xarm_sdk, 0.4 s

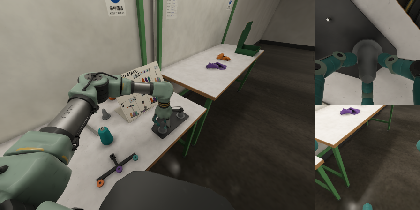R 461 -472 356, 94 -3 -34, -20 -86 -47, 142, tips 0 -82 147, 71 41 147, -71 41 147. L 543 103 63, 0 0 -100, -73 -68 0, 35, tips 0 25 146, 22 -13 146, -22 -13 146. Base. Head 15 40. Camera 107 20 590, 73 20 -65, 26 -97 0
right.set_servo_cartesian([460.9, -472.2, 356.0, -126.1, -54.4, -61.4])
right.set_gripper_position(850)
right.move_thumb(0.0, -81.9, 146.7)
right.move_index(70.7, 40.8, 146.7)
right.move_middle(-70.7, 40.8, 146.7)
left.set_servo_cartesian([543.3, 102.9, 62.6, -180.0, 0.0, -46.9])
left.set_gripper_position(211)
left.move_thumb(0.0, 25.3, 146.2)
left.move_index(22.2, -13.0, 146.1)
left.move_middle(-22.4, -13.0, 146.1)
base.move(0.0, 0.0, 0.0)
head.move(14.9, 40.3)

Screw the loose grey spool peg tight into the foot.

right.set_servo_cartesian([460.9, -472.0, 356.0, -126.1, -54.4, -61.4])
right.move_thumb(0.0, -81.8, 146.7)
left.set_servo_cartesian([543.6, 102.7, 62.6, -180.0, -0.1, -46.9])
left.set_gripper_position(164)
left.move_thumb(0.0, 21.3, 146.2)
left.move_index(19.2, -11.0, 146.1)
left.move_middle(-19.4, -11.0, 146.1)
base.move(0.0, 0.1, 0.0)
